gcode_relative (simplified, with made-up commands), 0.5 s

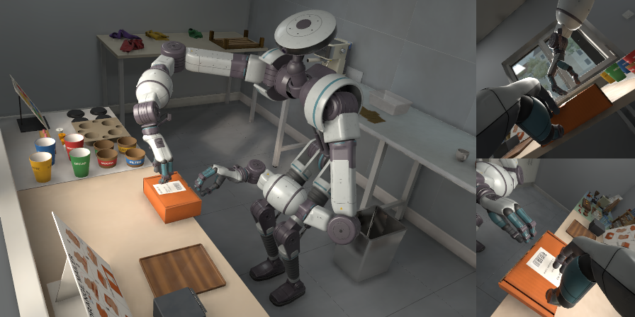R 710 -55 869, 1 -14 -99, -7 99 -14, 50, tips 21 24 153, 30 95 155, 6 93 155. L 561 22 803, 80 2 -60, -60 1 -80, 26, tips 22 -35 153, 29 -81 154, 6 -81 154. Base. Camera 1297 1310 1784, -50 -72 -48, -85 52 11

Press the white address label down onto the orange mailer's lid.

T1 G91 G1 X8.7 Y3.0 Z1.5 A0.0 B0.0 C-2.8 S48.1
T1 M100 (index) 0.0 -1.1 0.1
T2 G91 G1 X34.3 Y-18.9 Z-14.0 A-0.7 B0.6 C0.1 S25.7
